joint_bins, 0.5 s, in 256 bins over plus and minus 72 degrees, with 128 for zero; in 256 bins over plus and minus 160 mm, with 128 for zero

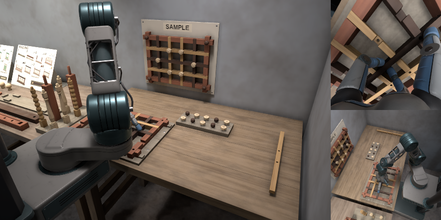R joints 56 -102 22 122 0 35 39, 381 98 836, 0 0 -100, 99 12 0, 16, tips 0 -18 156, 118 0 143, 0 17 156, -119 0 142. Torso joints 570. Base. Camera -240 -612 1410, 71 51 -48, 56 -82 -3

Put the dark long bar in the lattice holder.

133 135 116 130 127 140 108 31 128 125 128 131 128 125 128 129 128 125 128 126 128 128 128 128
